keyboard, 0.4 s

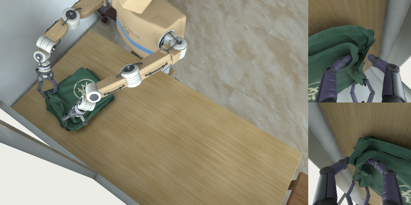R -610 1245 587, -7 79 -61, 62 51 60, 41, tips 0 -29 146, 0 28 147. L -464 1245 439, -61 79 -4, -62 -51 -59, 40, tips 0 29 146, 0 -28 147. Base. Camera 2117, 1 92 39, 100 -1 0

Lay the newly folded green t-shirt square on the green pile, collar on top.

R> a11 r2 s11 k3 j2 z4 L> a14 r2 s12 k2 j3 z4
